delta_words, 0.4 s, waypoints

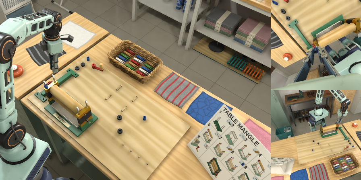R -369 988 900, -14 98 -10, 57 0 -82, 16. Base. Camera 1253, 3 79 61, 100 -3 0

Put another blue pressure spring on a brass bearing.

R left 6 down 7 near 5 tipaway 0 close 6 B500500500
